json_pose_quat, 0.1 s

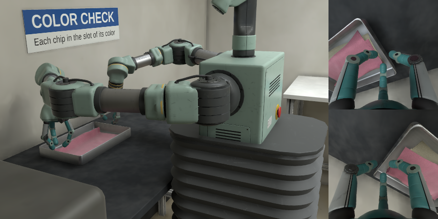R 628 -159 70, 31 -13 -94, 2 99 -14, 32, tips 0 -24 147, 20 12 146, -21 12 147. L 628 154 70, 0 0 -100, -1 100 0, 31, tips 0 24 147, 20 -12 146, -21 -12 147. Base. Camera -242 976 522, 46 -84 -28, -88 -47 -2
{"right": {"position": [0.628, -0.159, 0.070], "rotation": [0.157, -0.001, 0.985, -0.069], "gripper": 0.032, "thumb": [0.000, -0.024, 0.147], "index": [0.020, 0.012, 0.146], "middle": [-0.021, 0.012, 0.147]}, "left": {"position": [0.628, 0.154, 0.070], "rotation": [0.001, -0.004, 1.000, 0.000], "gripper": 0.031, "thumb": [0.000, 0.024, 0.147], "index": [0.020, -0.012, 0.146], "middle": [-0.021, -0.012, 0.147]}, "base": [0.000, 0.000, 0.000]}

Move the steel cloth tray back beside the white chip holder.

{"right": {"position": [0.628, -0.161, 0.041], "rotation": [0.157, -0.002, 0.985, -0.069], "index": [0.021, 0.012, 0.147], "middle": [-0.021, 0.012, 0.146]}, "left": {"position": [0.629, 0.152, 0.041], "rotation": [0.001, -0.003, 1.000, 0.000], "thumb": [0.000, 0.024, 0.146], "index": [0.021, -0.012, 0.146], "middle": [-0.020, -0.012, 0.146]}}
